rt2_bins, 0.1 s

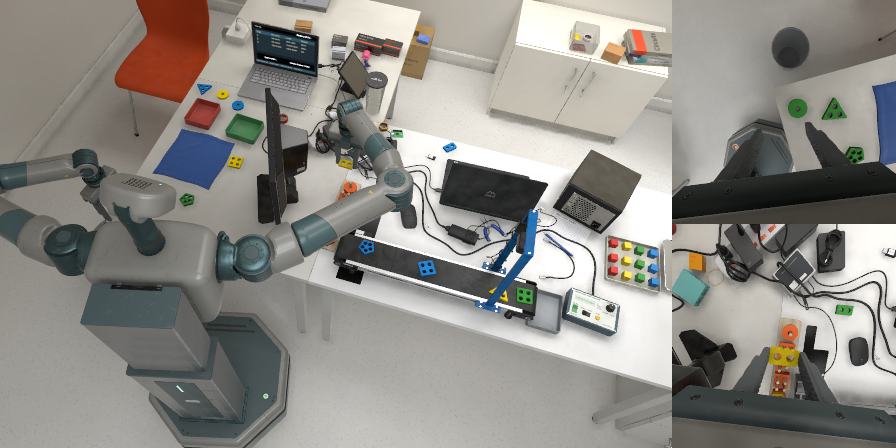R 602 -479 198, 0 0 -100, -30 -95 0, 52. L 410 329 119, 0 -1 -100, 93 -37 1, 78. Base. Camera -515 -443 1627, 51 0 -86, 4 -100 3

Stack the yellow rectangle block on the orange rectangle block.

0 122 127 111 128 128 128 173 128 128 128 128 128 128 100 128 128 128
